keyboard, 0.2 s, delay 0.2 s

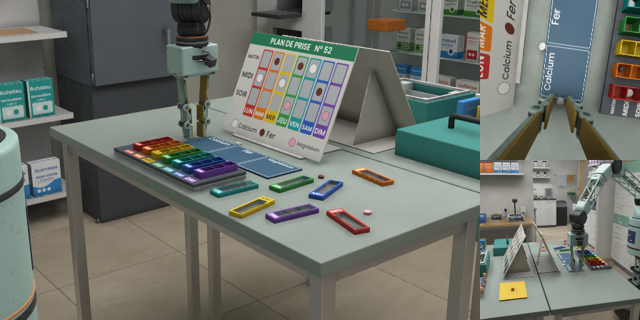R -132 517 1928, 0 100 0, -80 0 -60, 32. Base. Camera 546, 0 30 95, 100 1 0

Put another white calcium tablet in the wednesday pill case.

> x32
